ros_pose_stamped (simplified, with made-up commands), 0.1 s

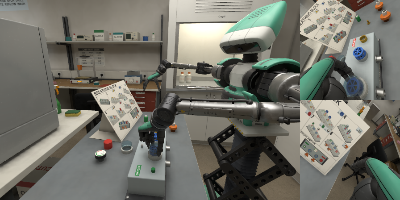R 544 -337 193, 0 0 -100, 100 0 0, 96, tips 15 -12 123, 21 106 124, 4 106 125, -13 107 122, -28 104 102. L 468 313 112, -1 0 -100, -56 83 1, 41, tips 16 -16 124, 24 -73 126, 6 -71 126, -10 -40 59, -21 -39 54. Base. Camera 432 799 438, 10 -95 -28, -99 -11 1
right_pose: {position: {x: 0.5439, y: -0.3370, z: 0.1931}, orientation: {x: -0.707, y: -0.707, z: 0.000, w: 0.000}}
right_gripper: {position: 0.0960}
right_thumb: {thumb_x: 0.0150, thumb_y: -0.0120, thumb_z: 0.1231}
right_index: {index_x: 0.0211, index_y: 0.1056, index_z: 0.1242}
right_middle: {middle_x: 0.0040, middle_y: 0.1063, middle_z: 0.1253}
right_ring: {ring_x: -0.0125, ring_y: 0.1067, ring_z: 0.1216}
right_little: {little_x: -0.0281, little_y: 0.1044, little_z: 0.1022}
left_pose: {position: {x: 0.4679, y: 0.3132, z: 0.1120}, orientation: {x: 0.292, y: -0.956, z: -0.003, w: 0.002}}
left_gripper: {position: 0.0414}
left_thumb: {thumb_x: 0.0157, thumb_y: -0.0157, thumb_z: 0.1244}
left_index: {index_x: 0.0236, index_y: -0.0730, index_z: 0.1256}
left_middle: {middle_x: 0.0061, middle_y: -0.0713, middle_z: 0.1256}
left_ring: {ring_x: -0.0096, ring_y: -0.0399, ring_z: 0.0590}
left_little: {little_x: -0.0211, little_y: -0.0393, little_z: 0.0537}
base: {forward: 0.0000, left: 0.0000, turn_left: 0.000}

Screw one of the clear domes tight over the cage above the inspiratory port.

right_pose: {position: {x: 0.5439, y: -0.3369, z: 0.1934}, orientation: {x: -0.707, y: -0.707, z: 0.000, w: 0.000}}
right_thumb: {thumb_x: 0.0149, thumb_y: -0.0120, thumb_z: 0.1231}
left_pose: {position: {x: 0.4670, y: 0.3125, z: 0.1135}, orientation: {x: 0.047, y: -0.999, z: -0.004, w: 0.005}}
left_gripper: {position: 0.0268}
left_thumb: {thumb_x: 0.0165, thumb_y: -0.0343, thumb_z: 0.1209}
left_index: {index_x: 0.0225, index_y: -0.0618, index_z: 0.1232}
left_middle: {middle_x: 0.0060, middle_y: -0.0603, middle_z: 0.1218}
left_ring: {ring_x: -0.0096, ring_y: -0.0405, ring_z: 0.0578}
left_little: {little_x: -0.0210, little_y: -0.0402, little_z: 0.0524}
base: {forward: -0.0001, left: 0.0002, turn_left: 0.001}
